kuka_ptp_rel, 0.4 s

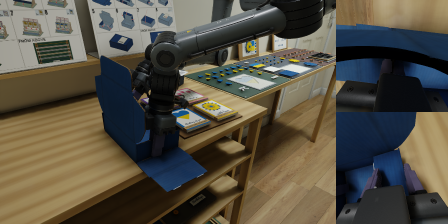R joints -1 -1 -11 104 14 -59 3, 566 -181 84, 70 2 -72, -8 -99 -11, 52. L joints 69 0 -95 46 -66 -16 127, 573 11 17, 12 -1 -99, -12 -99 0, 7. Torso joints 560. Base. Camera 913 476 423, -57 -69 -44, -78 62 3

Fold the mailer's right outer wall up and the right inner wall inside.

R: PTP_REL {A1 2.30, A2 3.76, A3 -9.18, A4 -5.56, A5 13.18, A6 2.96, A7 -2.87}
R: GRIP(39.9)
L: PTP_REL {A1 0.04, A2 0.67, A3 0.07, A4 1.00, A5 -0.24, A6 -0.26, A7 0.30}
L: GRIP(0.0)
SET_torso({t1 -1.0})
